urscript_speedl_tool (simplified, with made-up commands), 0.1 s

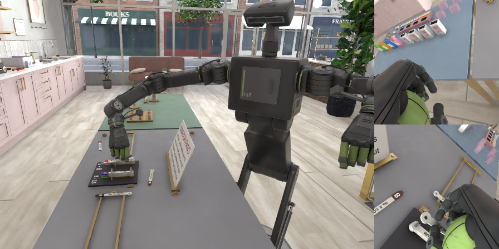R -239 474 930, 7 100 2, 31 0 -95, 1, tips 18 34 107, 19 57 107, 7 43 67, -10 41 60, -22 41 54. L 403 294 561, 0 100 -1, 74 1 67, 8, tips 17 -30 107, 18 -64 108, 7 -43 74, -10 -40 66, -22 -39 60. Base. Camera 561, 1 32 95, 100 -2 0

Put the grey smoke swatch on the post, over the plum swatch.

right: speedl(in_tool([-0.005, 0.004, 0.040, -0.09, 0.12, 0.35]), a=5)
right: rq_move(255)
right: set_thumb([0.000, 0.000, 0.000])
right: set_index([0.000, 0.000, 0.000])
right: set_middle([0.000, 0.000, 0.000])
right: set_ring([0.000, 0.000, 0.000])
right: set_little([0.000, 0.000, 0.000])
left: speedl(in_tool([0.000, 0.000, 0.000, 0.00, 0.00, 0.00]), a=5)
left: rq_move(233)
left: set_thumb([0.000, 0.000, 0.000])
left: set_index([0.000, 0.000, 0.000])
left: set_middle([0.000, 0.000, 0.000])
left: set_ring([0.000, 0.000, 0.000])
left: set_little([0.000, 0.000, 0.000])
set_base([0.000, 0.000, 0.00])
